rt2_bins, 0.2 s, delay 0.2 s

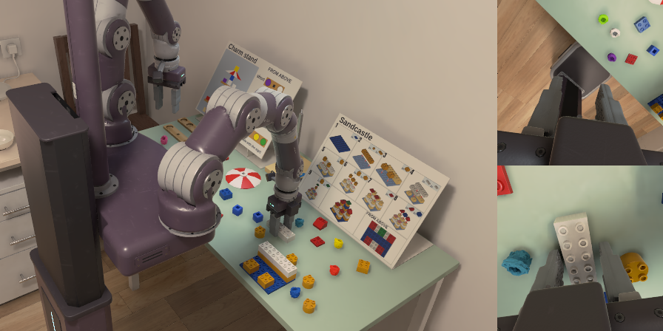R 467 -51 19, -1 -1 -100, -100 -3 1, 44. L 275 283 325, 1 0 -100, 57 -82 0, 41. Base. Camera -396 -916 1057, 53 64 -56, 80 -60 7

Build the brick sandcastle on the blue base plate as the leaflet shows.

0 128 129 128 128 128 128 255 128 128 128 128 128 128 143 128 128 128
